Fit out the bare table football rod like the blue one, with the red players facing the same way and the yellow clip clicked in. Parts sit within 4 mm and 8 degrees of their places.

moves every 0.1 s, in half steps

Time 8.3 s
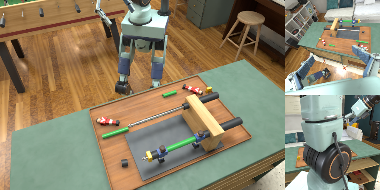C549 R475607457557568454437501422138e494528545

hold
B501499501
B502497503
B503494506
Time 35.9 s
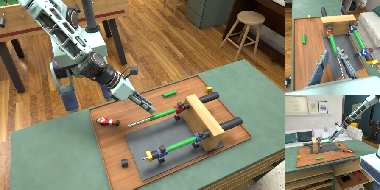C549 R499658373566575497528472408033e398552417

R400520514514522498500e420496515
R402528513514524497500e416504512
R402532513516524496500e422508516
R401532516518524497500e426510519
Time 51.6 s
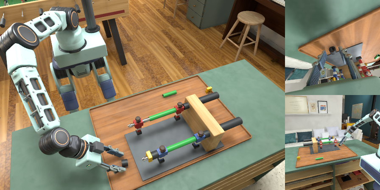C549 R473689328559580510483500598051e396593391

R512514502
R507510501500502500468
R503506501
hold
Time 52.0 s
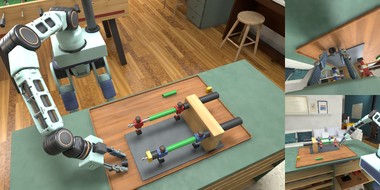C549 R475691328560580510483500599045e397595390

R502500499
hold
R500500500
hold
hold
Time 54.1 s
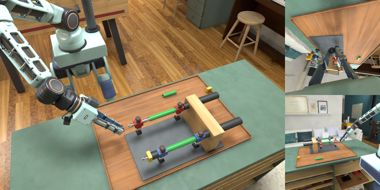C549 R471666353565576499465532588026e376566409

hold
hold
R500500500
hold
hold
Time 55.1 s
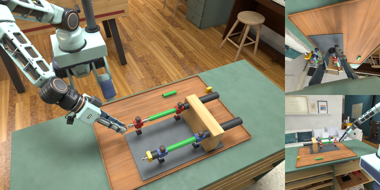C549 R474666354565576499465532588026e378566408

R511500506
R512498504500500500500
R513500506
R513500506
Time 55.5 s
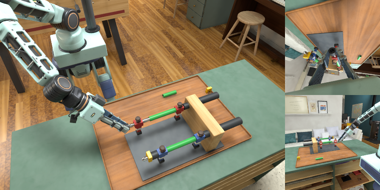C549 R476666355565576498465532588026e379565408

R516500507
R523500508
R528500510
R531500513
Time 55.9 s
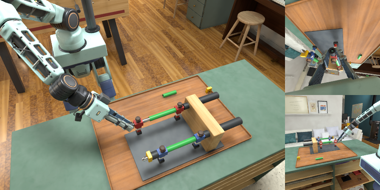C549 R480666356565576498465532588026e382565408

R531500513
R531500513
R523500510
R518500508
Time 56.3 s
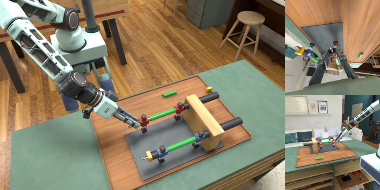C549 R488666360565576498465532588026e386564407

R510500504
R505500502
R503500501
hold
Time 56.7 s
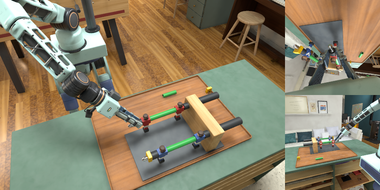C549 R489666360565576498465532588026e387564407

hold
hold
R500500500500500500514
hold
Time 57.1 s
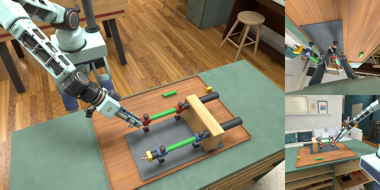C549 R489666360565576498465532588028e387564407

hold
hold
R496494500
R485482500
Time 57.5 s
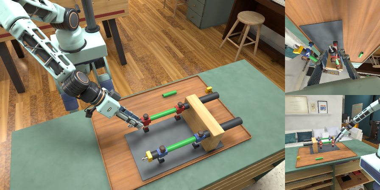C549 R489666360565576498465532588040e387564407

R474470506500504500500
R467460515503512501500
R471462531505520502500
R485474549508528503500
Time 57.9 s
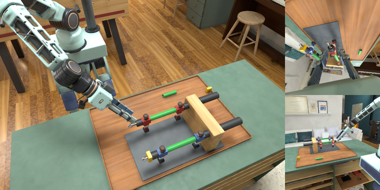C549 R483658364564576494473530591040e383555416

R503490566508534503512
R516500571508536503500
R527506578508534503500
R536510578509534501500
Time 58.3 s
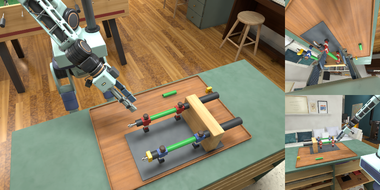C549 R486657379560578482497524597052e391544428

R545512579506534500500
R552514581506532500500
R560514579506532500500
R563512572504530500500e591486545
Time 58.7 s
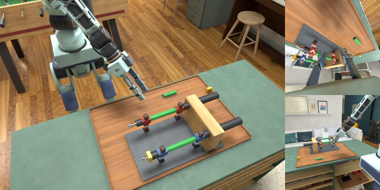C549 R498660397555579471523519596052e408538437

R568510568504528499500e586496537
R571512569504526499500
R576512566503526497500
R580514565503526497500
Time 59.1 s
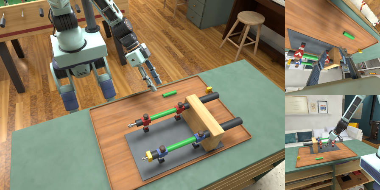C549 R514663412549578462543516589052e426538444

R581514562503526497500e577532493
R585512561502526495500e580540490
R585512556502526495500
R588512553501526493500
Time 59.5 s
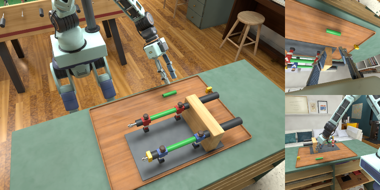C549 R532666425543578454561512578052e444547443

R590512548501528491500
R593510543501530491500
R593512538501530491500
R596514535500530489500
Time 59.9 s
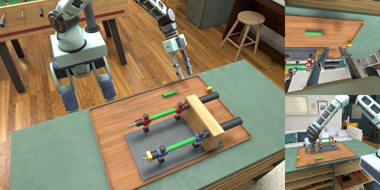C549 R553668434536576446578507562052e464561447

R598516530500530489500
R599522521499530487500
R590530509497526488500
R573536499498520490500
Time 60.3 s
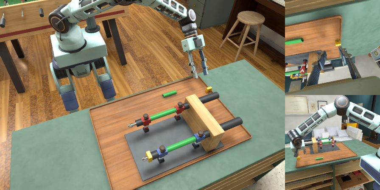C549 R573673439527574439591502542052e481581456

R550534491499512492500
R529528486498506494500
R514518488
R508510493
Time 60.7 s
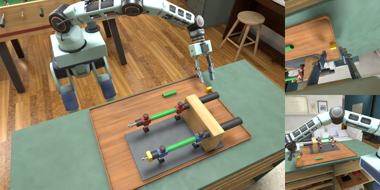C549 R580680437524573436594499535052e486592460

R505504496
hold
hold
hold
hold
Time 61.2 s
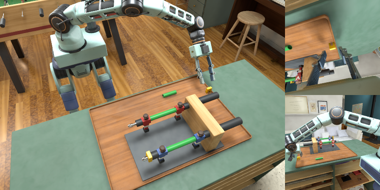C549 R581681437526573436593499536052e487593460

hold
R501508493
R505518485
R509526479499500498500
R511526478
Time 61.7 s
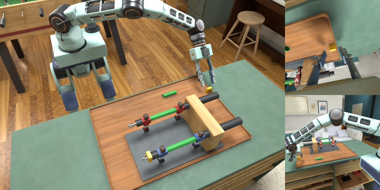C549 R582684434526573436593499536052e487595459

R509524479
R507520484
R506514489
R503510492502498499467
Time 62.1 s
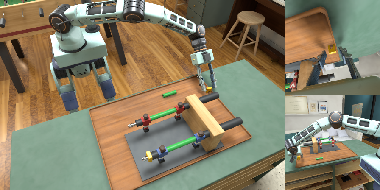C549 R584688430526572436593498536052e488600458

R502506495
R501502497500500500500
hold
hold
